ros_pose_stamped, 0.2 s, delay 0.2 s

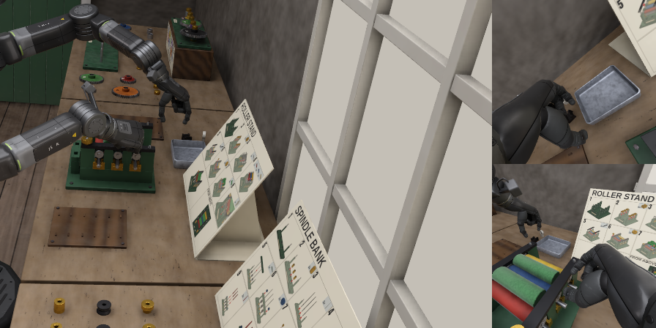R 589 -58 144, -13 59 -80, 90 41 16, 14, tips 15 26 125, 15 68 126, 6 44 74, -10 40 66, -21 39 59. L 667 241 107, -1 0 -100, -97 -23 1, 34, tips 15 -13 124, 15 -82 126, 6 -44 74, -10 -40 66, -21 -38 59. Base. Camera 930 -1608 918, -1 90 -45, 98 9 15
right_pose: {position: {x: 0.5891, y: -0.0578, z: 0.1436}, orientation: {x: -0.494, y: -0.809, z: -0.231, w: 0.220}}
right_gripper: {position: 0.0145}
right_thumb: {thumb_x: 0.0146, thumb_y: 0.0261, thumb_z: 0.1245}
right_index: {index_x: 0.0153, index_y: 0.0676, index_z: 0.1257}
right_middle: {middle_x: 0.0062, middle_y: 0.0436, middle_z: 0.0740}
right_ring: {ring_x: -0.0098, ring_y: 0.0402, ring_z: 0.0662}
right_little: {little_x: -0.0209, little_y: 0.0392, little_z: 0.0594}
left_pose: {position: {x: 0.6665, y: 0.2410, z: 0.1072}, orientation: {x: 0.785, y: -0.619, z: -0.004, w: 0.000}}
left_gripper: {position: 0.0343}
left_thumb: {thumb_x: 0.0150, thumb_y: -0.0133, thumb_z: 0.1244}
left_index: {index_x: 0.0152, index_y: -0.0816, index_z: 0.1256}
left_middle: {middle_x: 0.0060, middle_y: -0.0437, middle_z: 0.0742}
left_ring: {ring_x: -0.0095, ring_y: -0.0404, ring_z: 0.0659}
left_little: {little_x: -0.0209, little_y: -0.0385, little_z: 0.0594}
base: {forward: 0.0000, left: 0.0000, turn_left: 0.000}

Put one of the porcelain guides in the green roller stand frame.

right_pose: {position: {x: 0.5351, y: 0.0315, z: 0.1733}, orientation: {x: -0.531, y: -0.817, z: -0.165, w: 0.149}}
right_thumb: {thumb_x: 0.0148, thumb_y: 0.0262, thumb_z: 0.1239}
right_index: {index_x: 0.0152, index_y: 0.0678, index_z: 0.1257}
right_middle: {middle_x: 0.0061, middle_y: 0.0436, middle_z: 0.0734}
right_ring: {ring_x: -0.0101, ring_y: 0.0402, ring_z: 0.0654}
right_little: {little_x: -0.0208, little_y: 0.0388, little_z: 0.0589}
left_pose: {position: {x: 0.7115, y: 0.2874, z: 0.0990}, orientation: {x: 0.788, y: -0.616, z: 0.000, w: -0.001}}
left_gripper: {position: 0.0198}
left_thumb: {thumb_x: 0.0154, thumb_y: -0.0251, thumb_z: 0.1234}
left_index: {index_x: 0.0157, index_y: -0.0685, index_z: 0.1241}
left_middle: {middle_x: 0.0060, middle_y: -0.0436, middle_z: 0.0736}
left_little: {little_x: -0.0206, little_y: -0.0384, little_z: 0.0587}
base: {forward: 0.0000, left: -0.0001, turn_left: 0.000}
